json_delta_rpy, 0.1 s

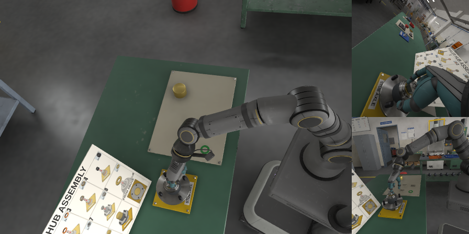R 446 329 122, 2 1 -100, 14 99 1, 29, tips 12 8 104, 17 63 105, 5 36 62. Base. Camera 201 484 1059, 35 -33 -88, -84 -52 -14

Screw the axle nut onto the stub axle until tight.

{"arm": {"position": {"x": 6.9, "y": -1.2, "z": -0.5}, "rotation": {"roll": 0.0, "pitch": 0.1, "yaw": 1.4}, "grip": 0.45, "index": {"index_x": -0.5, "index_y": 1.9, "index_z": -0.3}}}
